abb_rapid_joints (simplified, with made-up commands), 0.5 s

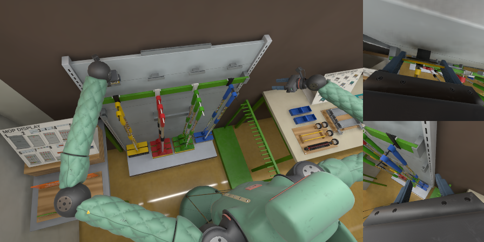R joints 73 110 -73 126 103 -42 -12, 564 -588 471, 65 31 -70, 43 -90 0, 60. L joints 91 49 -74 88 78 -80 23, 956 323 549, 46 -12 -88, -26 -97 0, 89. Torso joints 860. Base. Camera 295 339 1355, 32 -27 -91, -48 -87 9
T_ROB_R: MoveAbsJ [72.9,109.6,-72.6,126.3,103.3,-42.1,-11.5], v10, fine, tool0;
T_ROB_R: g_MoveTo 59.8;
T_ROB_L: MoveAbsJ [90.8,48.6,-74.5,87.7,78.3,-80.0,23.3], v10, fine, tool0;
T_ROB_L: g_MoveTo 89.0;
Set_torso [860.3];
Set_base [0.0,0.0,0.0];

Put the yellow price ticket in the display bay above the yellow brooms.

T_ROB_L: MoveAbsJ [90.7,48.6,-74.5,87.5,78.4,-80.1,23.2], v10, fine, tool0;
T_ROB_L: g_MoveTo 100.0;
Set_base [0.0,-0.1,0.0];
